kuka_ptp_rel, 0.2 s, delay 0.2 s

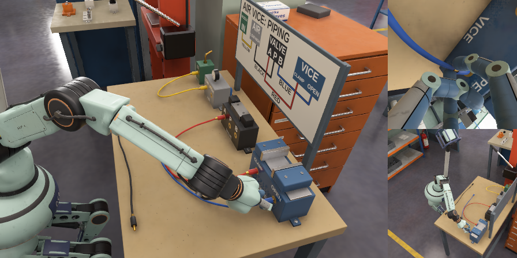R joints 39 42 59 50 49 -73, 649 -371 49, 64 10 -76, 76 12 64, 16, tips 0 28 102, 9 4 143, -10 2 142. Torso joints 106. Base. Camera 342 -771 711, 22 73 -64, 96 -28 1

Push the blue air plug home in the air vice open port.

PTP_REL {A1 -0.09, A2 0.44, A3 -0.95, A4 -0.35, A5 0.27, A6 0.58}
GRIP(1.0)
